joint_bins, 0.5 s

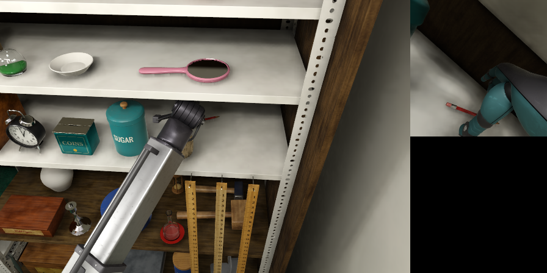R joints 77 123 282 38 -72 -35, 353 -720 518, 34 -24 -91, 74 -53 42, 64, tips 14 -9 122, 16 103 118, 6 36 87, -9 32 79, -19 32 71. Torso joints 711. Camera -321 -241 1129, 57 -49 -66, -65 -76 0

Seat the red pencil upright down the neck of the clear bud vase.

127 128 130 126 125 127 127 129 135 128 128 109 120 128 128 128 128 128 128 128 128 128 128
